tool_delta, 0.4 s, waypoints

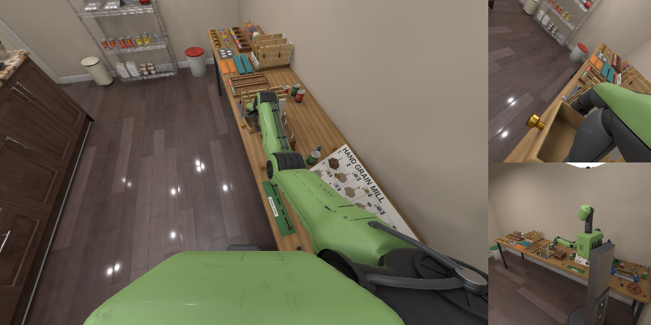R 43 581 607, 8 100 4, -36 -1 93, 95, tips 14 -11 123, 23 101 126, 6 97 126, -10 43 56. Base. Head 0 58. Camera 803, 0 85 53, 100 0 0

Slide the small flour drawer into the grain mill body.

R508500597500500500485t500522505i499490502m500486499r500500500 B500500500
